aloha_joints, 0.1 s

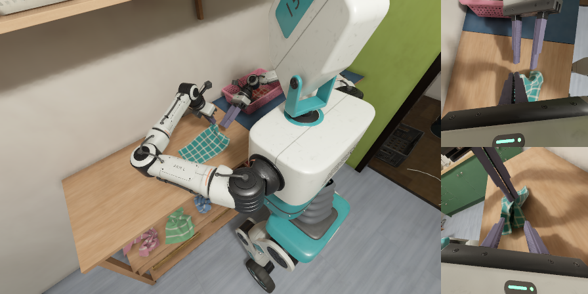R joints 85 48 -102 94 -36 45 -43, 479 -46 87, -2 84 -54, 84 -28 -47, 51. L joints 87 29 -79 95 92 -75 -11, 501 7 131, 11 -41 -90, -97 -23 -2, 3. Torso joints 303. Base. Camera -118 419 773, 54 -38 -75, -66 -75 -9
[1.512, 0.507, -1.373, 1.658, 1.603, -1.306, -0.200, 0.02, 1.491, 0.842, -1.775, 1.637, -0.629, 0.777, -0.754, 0.40, 0.303, 0.000, 0.000, 0.000]

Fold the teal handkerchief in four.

[1.515, 0.511, -1.361, 1.666, 1.611, -1.319, -0.326, 0.05, 1.491, 0.842, -1.775, 1.638, -0.629, 0.777, -0.754, 0.40, 0.303, 0.000, 0.000, 0.000]
